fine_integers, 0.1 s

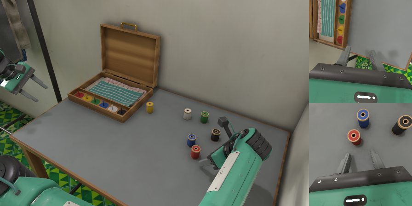R 445 -675 31, 31 50 -81, 85 -52 0, 51. L 455 -4 142, 40 -33 -86, -86 18 -47, 51. Base. Camera -118 -672 676, 75 26 -61, 33 -95 0
44460,-67454,3106,-23828,-13320,-7722,5069,45544,-386,14229,-17666,23225,-7939,5077,0,0,0

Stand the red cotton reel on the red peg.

43861,-66694,3124,-24196,-12812,-7835,5069,45560,-386,14219,-17667,23224,-7938,5077,0,3,5
